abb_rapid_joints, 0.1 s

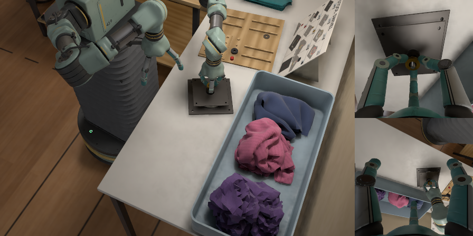R joints 116 38 -85 102 -114 133 110, 444 -183 1117, 0 0 -100, 0 100 0, 142, tips 0 -82 147, 71 41 147, -71 41 147. L joints 86 12 -89 75 -129 108 87, 558 24 862, 0 0 -100, 53 85 0, 25, tips 0 19 146, 20 -11 146, -17 -11 146. Torso joints 312. Base. Camera 987 -871 2110, -31 46 -83, 84 54 -2
T_ROB_R: MoveAbsJ [115.8,38.1,-85.4,102.3,-113.9,132.5,109.7], vmax, fine, tool0;
T_ROB_R: g_MoveTo 142.1;
T_ROB_R: Set_thumb [0.0,-81.8,146.7];
T_ROB_R: Set_index [70.7,40.8,146.7];
T_ROB_R: Set_middle [-70.7,40.8,146.7];
T_ROB_L: MoveAbsJ [85.6,11.7,-89.0,75.4,-128.8,107.7,87.1], vmax, fine, tool0;
T_ROB_L: g_MoveTo 25.0;
T_ROB_L: Set_thumb [0.0,18.6,146.2];
T_ROB_L: Set_index [19.5,-11.1,146.1];
T_ROB_L: Set_middle [-17.4,-10.7,146.1];
Set_torso [311.9];
Set_base [0.0,0.0,0.0];

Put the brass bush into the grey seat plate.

T_ROB_L: MoveAbsJ [84.9,11.6,-89.1,75.4,-129.2,107.2,87.5], vmax, fine, tool0;
T_ROB_L: g_MoveTo 9.6;
T_ROB_L: Set_thumb [1.0,10.5,143.1];
T_ROB_L: Set_index [7.0,-4.1,140.5];
T_ROB_L: Set_middle [-6.7,-5.1,141.1];
Set_base [0.0,-0.1,0.0];
